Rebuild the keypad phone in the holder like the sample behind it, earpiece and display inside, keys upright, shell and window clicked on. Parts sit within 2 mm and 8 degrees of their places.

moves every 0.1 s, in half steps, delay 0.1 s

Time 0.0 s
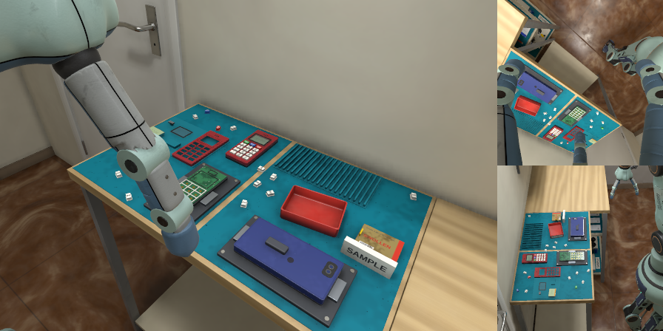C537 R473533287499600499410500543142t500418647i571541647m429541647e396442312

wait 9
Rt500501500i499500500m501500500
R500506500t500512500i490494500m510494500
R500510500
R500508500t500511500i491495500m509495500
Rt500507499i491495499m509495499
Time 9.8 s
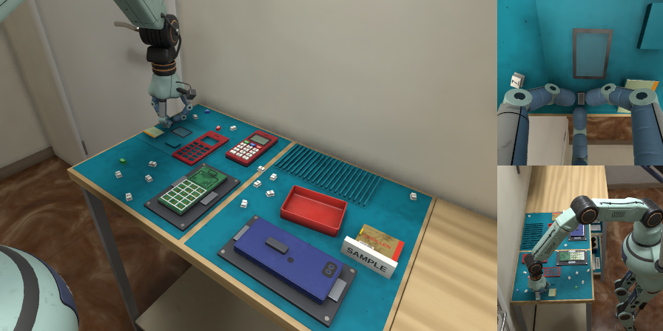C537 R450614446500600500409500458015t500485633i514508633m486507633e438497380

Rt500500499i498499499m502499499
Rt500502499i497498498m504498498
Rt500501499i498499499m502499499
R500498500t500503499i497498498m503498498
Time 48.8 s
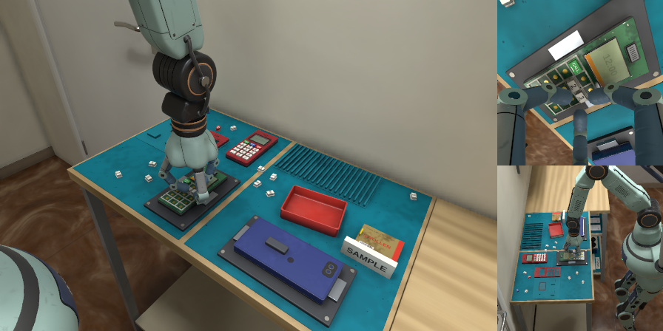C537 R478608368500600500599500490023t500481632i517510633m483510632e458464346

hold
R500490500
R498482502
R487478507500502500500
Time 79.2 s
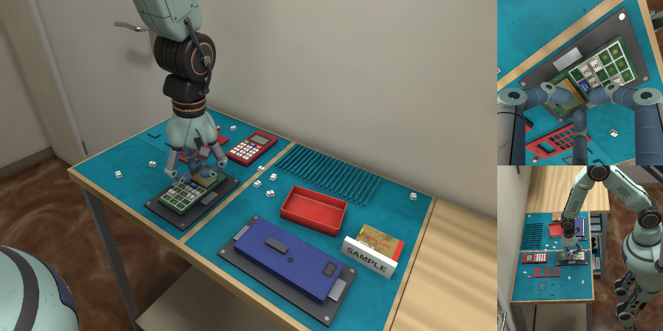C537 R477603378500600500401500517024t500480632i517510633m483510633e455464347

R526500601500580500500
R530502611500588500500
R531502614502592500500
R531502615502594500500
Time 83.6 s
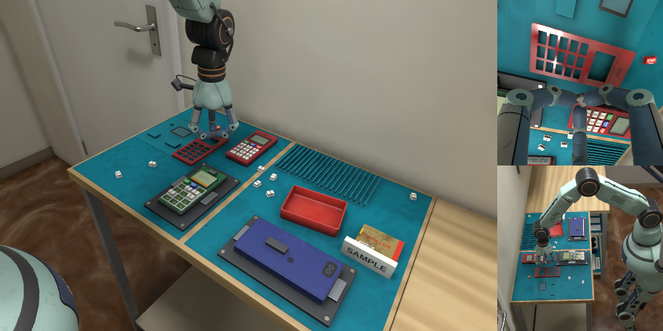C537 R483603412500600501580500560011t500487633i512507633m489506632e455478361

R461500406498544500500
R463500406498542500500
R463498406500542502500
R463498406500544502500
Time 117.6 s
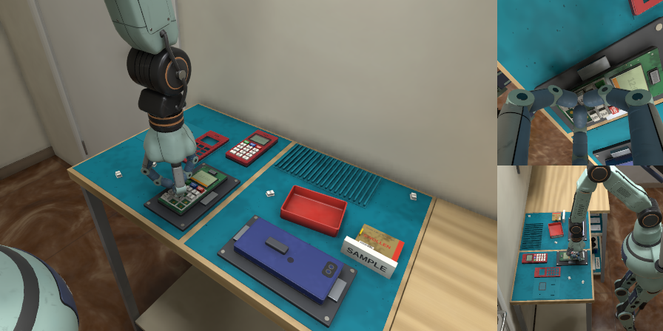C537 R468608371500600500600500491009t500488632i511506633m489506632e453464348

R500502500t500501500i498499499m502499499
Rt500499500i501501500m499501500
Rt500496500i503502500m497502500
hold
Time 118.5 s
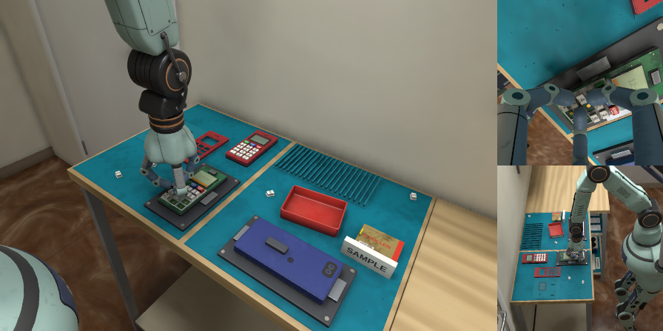C537 R468609371500600500600500491017t500484632i515509633m486508632e453464349

R500492500500502500500
R500494500
Rm499500500
hold
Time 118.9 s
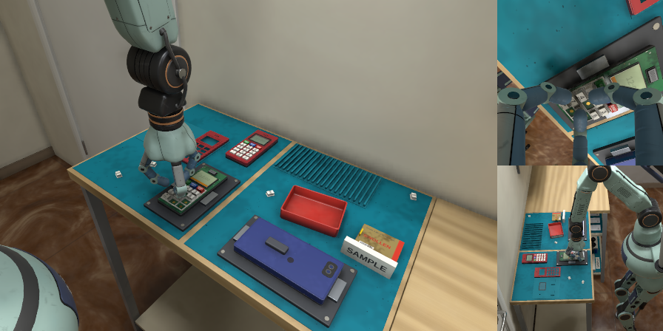C537 R468607371500600500599500490024t500480632i517510633m483510632e453463348

hold
R500492500
R502484500
R510480501
R524480504502502500500
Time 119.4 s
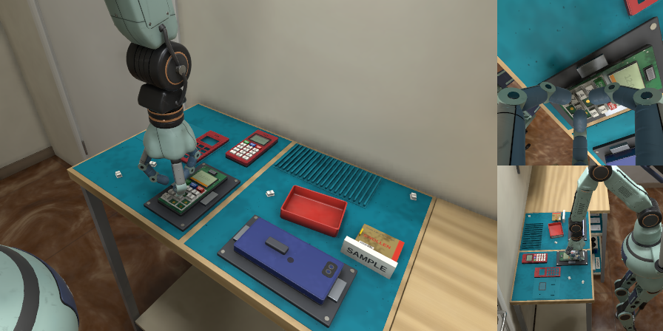C537 R468606371500600500599500490024t500480632i517510633m483510632e452462347

R547488511502508500500
R571498515504512500500
R589502519504514500500
R597500519504514500500
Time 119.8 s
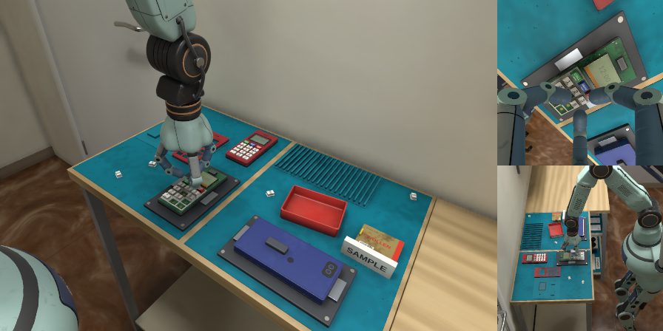C537 R478603373499600502599501485024t500480632i517510633m483510632e456462344

R600500522506514501500
R600500522506514501500
R597504519504516500500
R591508519504514500500
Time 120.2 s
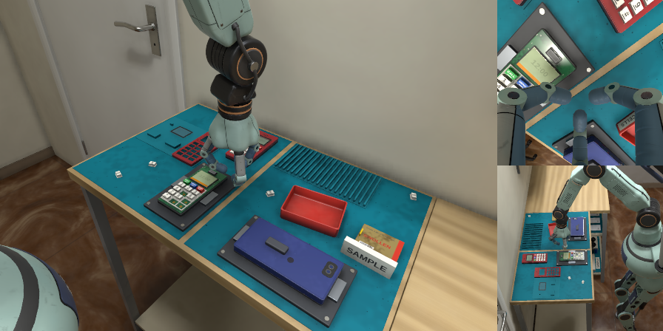C537 R499603378498600506597503474024t500480632i517510633m483510632e466468343

R571520515504510500500
R549530509504508500500
R526530504
R508522503
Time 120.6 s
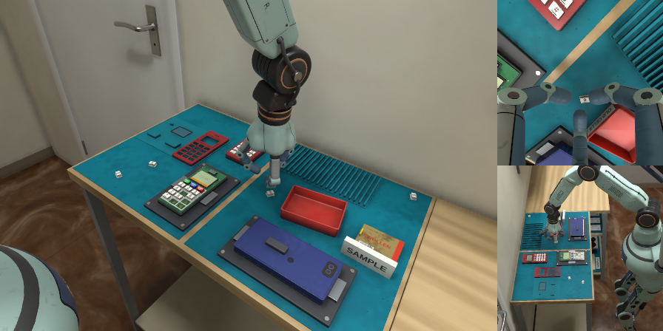C537 R515607381498600508594505466024t500480632i517510633m483510632e475476344

R500512500500500498500
hold
hold
hold
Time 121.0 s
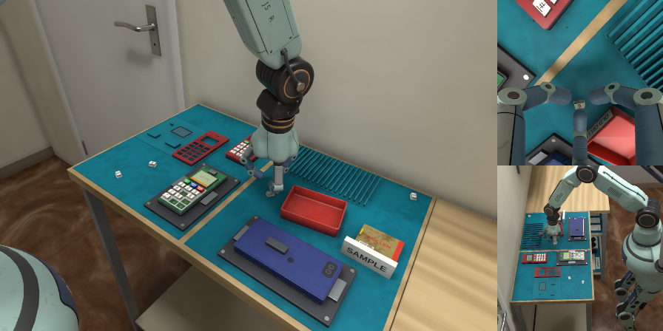C537 R516610381498600509594504465024t500480632i517510633m483510632e476478345

R500506502
R500514502
R500516500
R500514500
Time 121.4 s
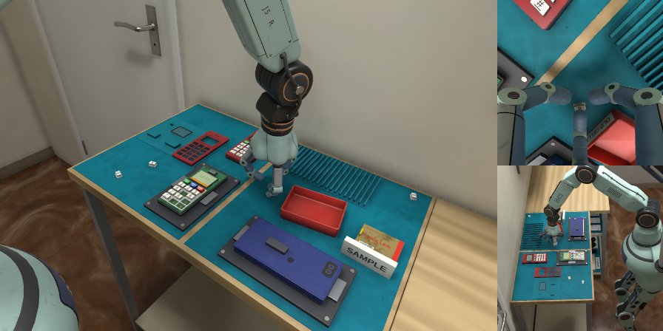C537 R516612382498600508594504465024t500480632i517510633m483510632e477479345

R500510500
R498506500
R494502503
R489502507
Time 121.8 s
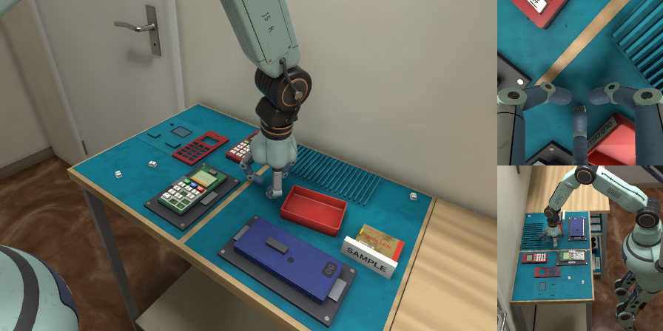C537 R516614382499600509594504465024t500480632i517510633m483510632e477481346

R489502507
R491502507
R491502505m499501501
R493500505
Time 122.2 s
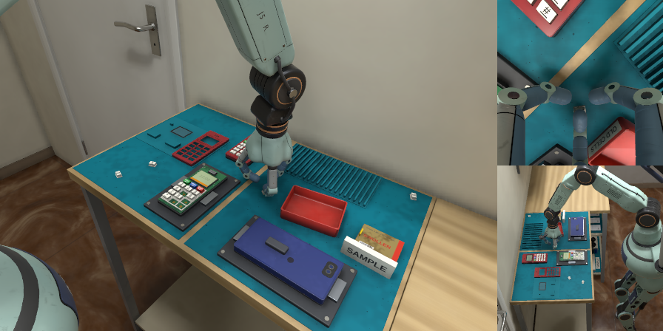C537 R514614383499600508594504466024t500480632i517510633m483510632e476481347

R496500504m499501502
R496502504
hold
hold
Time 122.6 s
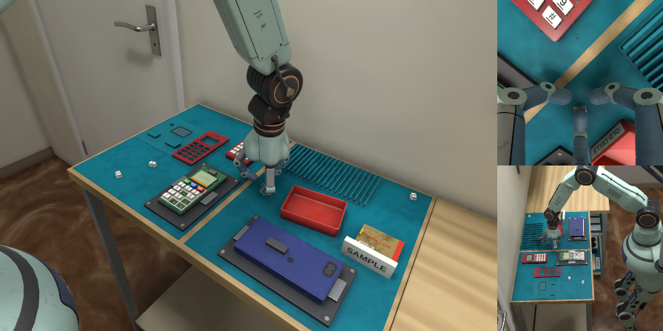C537 R513614384499600508594504465024t500480632i517510633m484510632e476480347

R500498500m498500502
R500492500
R500486500
R500482500m500500499
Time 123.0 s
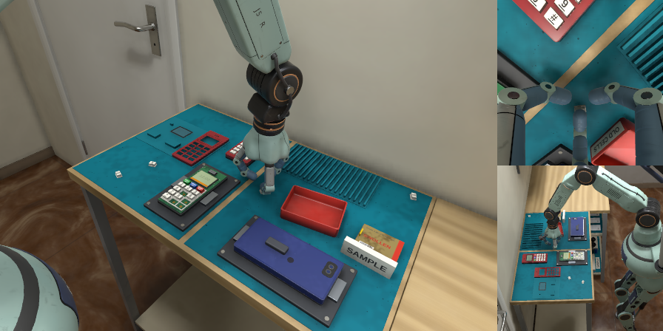C537 R513613384499600508594504465025t500480632i517510633m482510634e475480347

R500484500
R500488500
hold
hold
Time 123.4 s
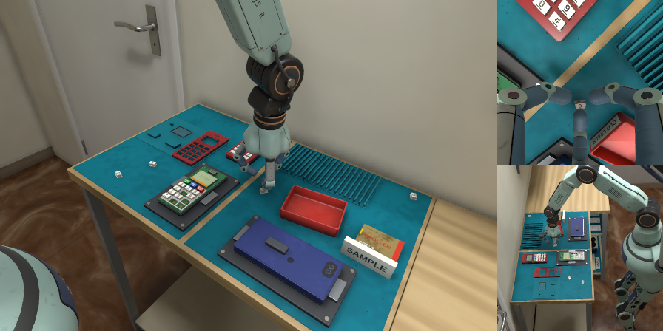C537 R513609384499600509594504465025t500480632i517510633m482510633e474477346

hold
R502498496498494500500
R501498488494488497500
R502502482490482497500
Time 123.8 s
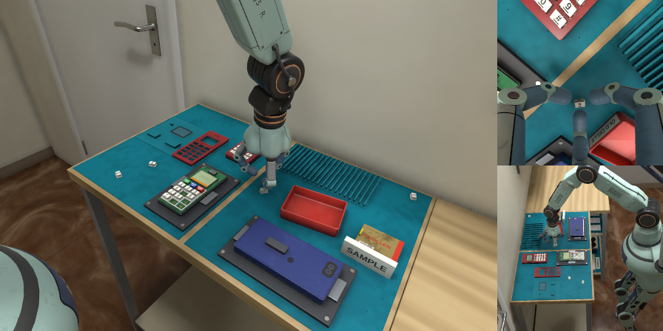C537 R513609383499600507595504468025t500480632i517510633m482510633e474477346

R502504480488480497500
R502506484490486497500
R501506492496492500500
R500504498
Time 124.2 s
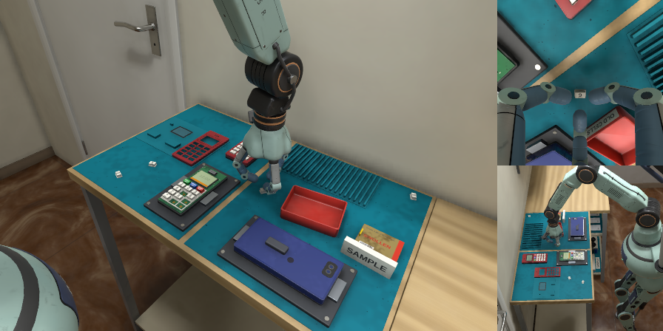C537 R513610379500600500598500479025t500480632i517510633m482510633e474478346

hold
hold
R500508500
R500518500498500500500
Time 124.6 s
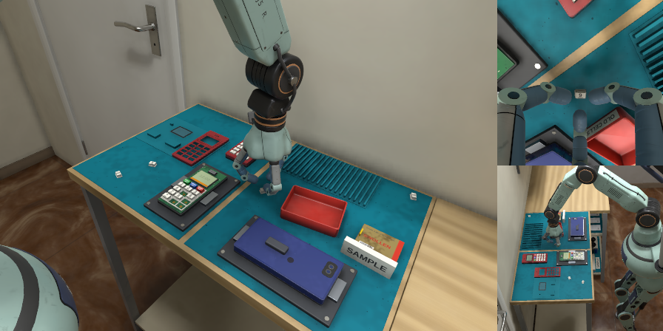C537 R513611379500600500598500480025t500480632i517510633m482510633e474478347

R500520500
R498516500
R498510500
R500508500t500505500i496497500m504498500
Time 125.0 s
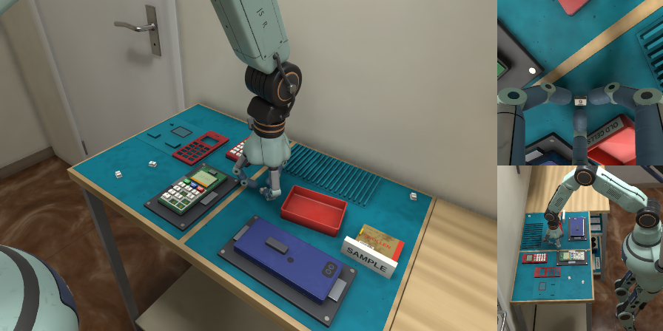C537 R513614379500600499598500480025t500480632i517510633m482510633e475481348

hold
Ri496497500m504498500
Rt500504500i495497500m504498500
Ri495497500m504498500
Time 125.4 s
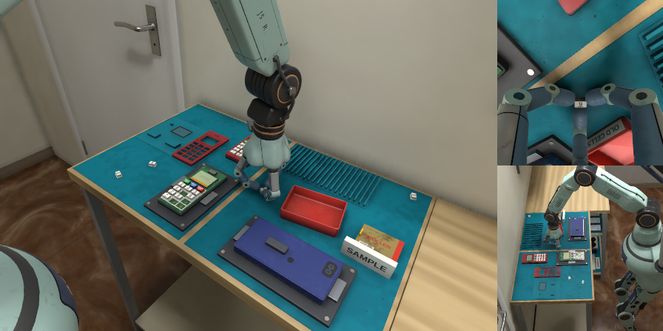C537 R513615379500600499598500480016t500484632i514508633m486508633e476481348

Rt500504500i495497500m504498500
Rt500504500i499500499m501500500
Rt500501499i497498497m503498498
R500500500t500502498i495497496m505497496
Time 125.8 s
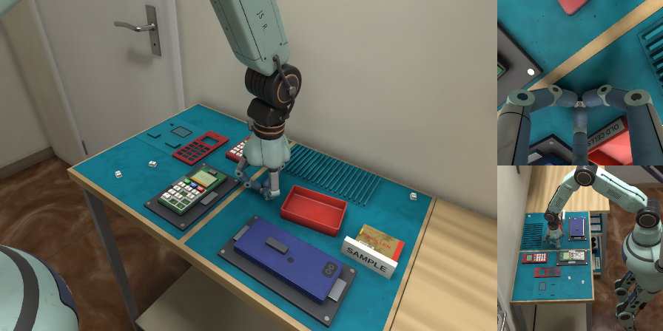C537 R513615379500600500598500480010t500488633i511506633m488507633e476481348

R500492500
R498482500i495498497
R490468497500506500500t500503498
R481458492500514500500t500503497i494498496m506497496
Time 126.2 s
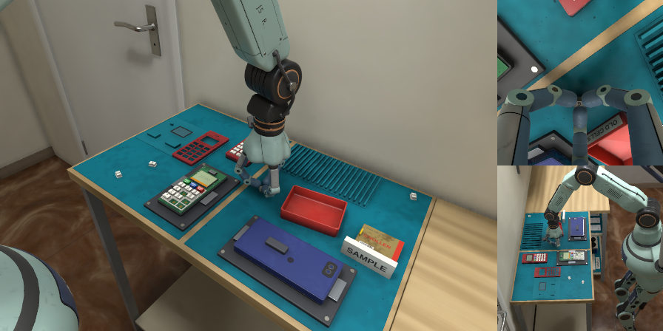C537 R513612379500600500598500480009t500487632i510505632m488507633e475480348

R457456484500530500500t500504497m507496495
R432462473500546500500
R413476466500560500500
R401488460500568502500
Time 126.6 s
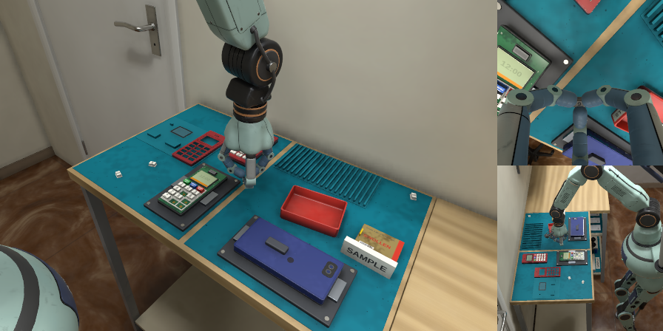C537 R502604375501600500589499454009t500487632i510505632m488507633e468470344

R399496460500570502500t500505497i493497496
R405500463500566502500t500505496i492497495m508495494
R421506468500556502500t500506496m509494493
R442514476500542502500
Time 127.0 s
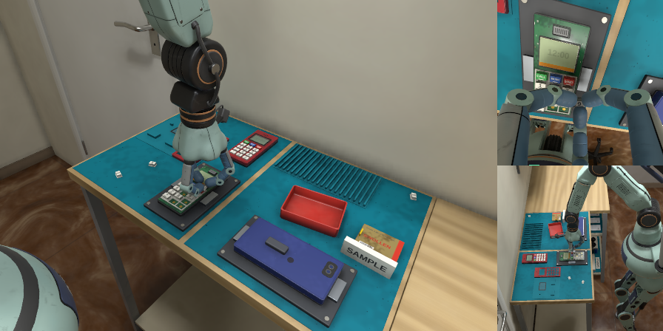C537 R480603366500600500556500417009t500487632i510505632m488507632e458461341

R467518487500524502500
R488516497500510500500t500505497i493497496m508495495
R496510500t500504497i494498496m506496495
hold
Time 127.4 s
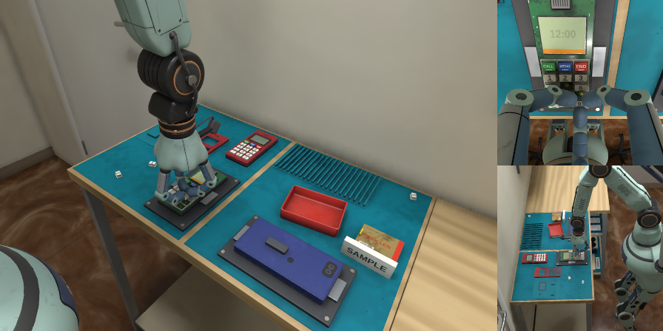C537 R474606364500600500542500409009t500487632i510505633m488507633e456461343

hold
R502500500
hold
R502504500
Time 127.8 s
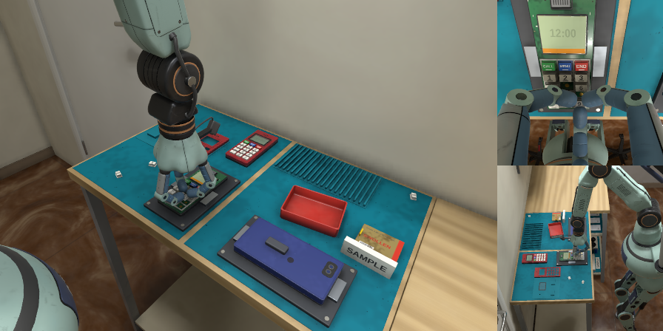C537 R474607364500600500542500409009t500487632i510505632m488507632e456462343

R502508500
R504508500
R504506500
R502504500
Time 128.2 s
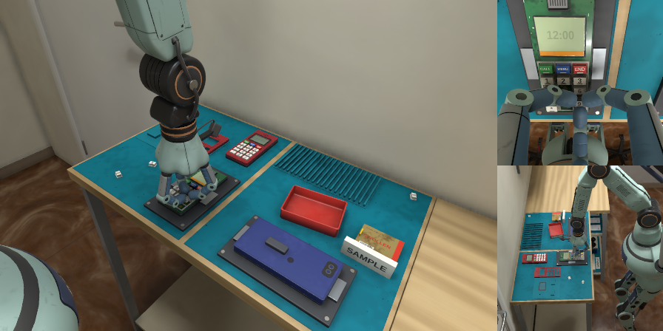C537 R475608364500600500542500409009t500487632i510505632m488507632e457463344

R500504498t500503498i496499498m505497497
Rt500501499i498500499m502499499
Rt500499500i501501500m499501500
Rt500496500i503502500m497502500
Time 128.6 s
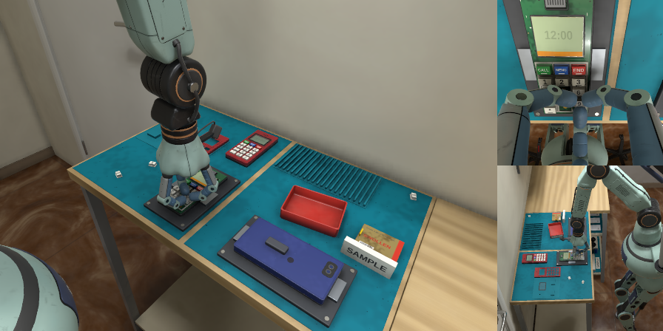C537 R475609364500600500542500409009t500487632i510505633m488507633e458463344

hold
Ri504502500
hold
Ri502501500
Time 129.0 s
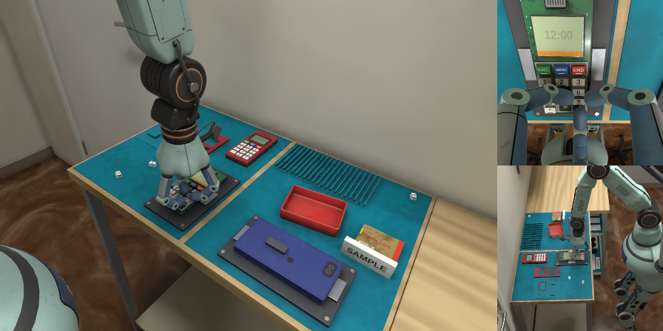C537 R475609364500600500542500409017t500483632i513507632m486508633e458463344

Rt500497500i504502500m497502500
R500496500i503502500
R500492500
R500494500
hold
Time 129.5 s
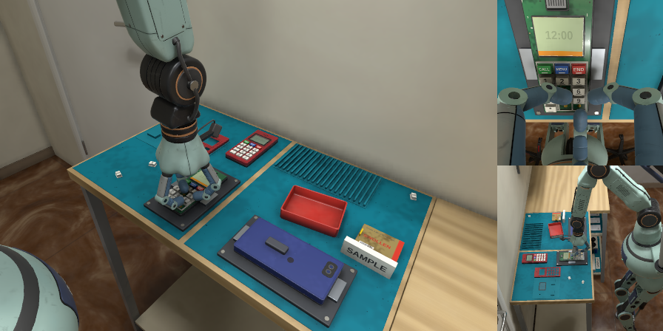C537 R475608364500600500542500409023t500480632i517509632m483510633e457463344

hold
R500490502
R498482502
R491478505500498500500
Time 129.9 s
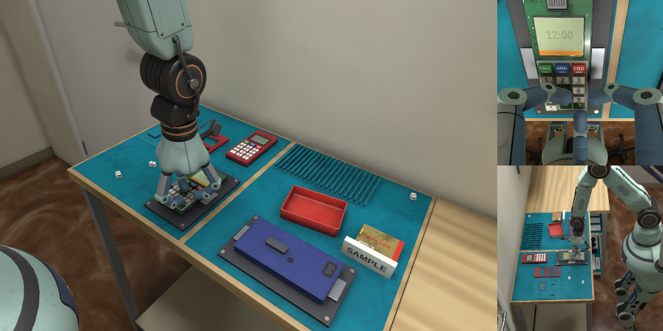C537 R475607364500600500542500409024t500480632i517510632m483510633e457462343

R479480512498492502500
R458488524498482500500
R436496536500472500500
R419500545500466500500
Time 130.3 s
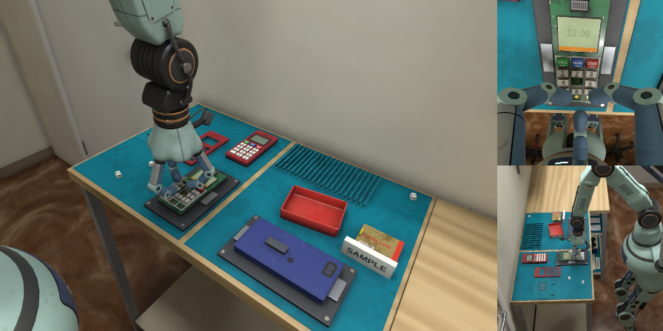C537 R470603367500600499548499412024t500480632i517510632m483510633e452459343

R411500548500462502500
R409500550500460502500
R409502552502460502500
R411506550502462502500
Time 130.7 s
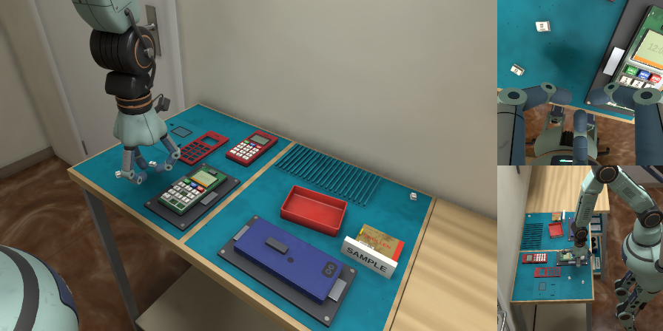C537 R451603377501600499571499429024t500480632i517510632m483510633e441459349

R417510544500466502500
R434520536500472500500
R458530524502482500500
R479530512502490502500
